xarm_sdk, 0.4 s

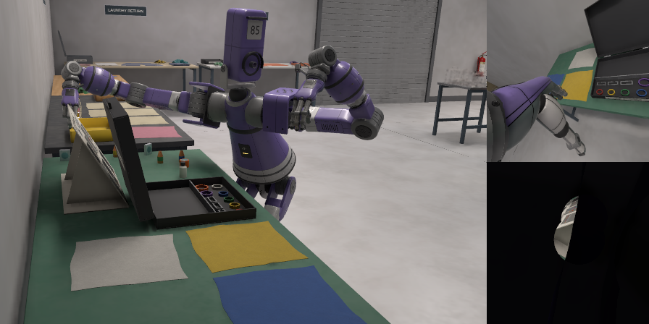R 387 -604 162, 3 -4 -100, 74 68 0, 79, tips 15 -1 124, 24 91 125, 6 95 125, -10 40 66. L 351 364 274, 0 0 -100, -100 0 0, 96, tips 15 12 123, 21 -106 124, 4 -106 125, -13 -107 122. Base. Camera 1731 915 556, -85 -46 -27, -49 87 3
right.set_servo_cartesian([386.6, -604.4, 161.5, -179.7, 2.5, 132.5])
right.set_gripper_position(700)
right.move_thumb(15.1, -1.2, 124.3)
right.move_index(23.6, 91.1, 125.5)
right.move_middle(6.0, 94.7, 125.3)
right.move_ring(-10.2, 40.2, 66.4)
left.set_servo_cartesian([350.5, 364.3, 273.7, 180.0, 0.0, -90.0])
left.set_gripper_position(850)
left.move_thumb(15.0, 12.0, 123.1)
left.move_index(21.1, -105.7, 124.2)
left.move_middle(4.0, -106.2, 125.3)
left.move_ring(-12.6, -106.9, 121.5)
base.move(0.0, 0.0, 0.0)

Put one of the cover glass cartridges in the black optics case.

right.set_servo_cartesian([399.1, -628.9, 108.5, -180.1, 8.1, 131.9])
right.set_gripper_position(409)
right.move_thumb(15.2, 15.5, 124.3)
right.move_index(23.6, 78.4, 125.6)
right.move_middle(6.0, 80.2, 125.4)
right.move_ring(-10.2, 39.5, 67.1)
base.move(-0.2, 0.0, 0.0)
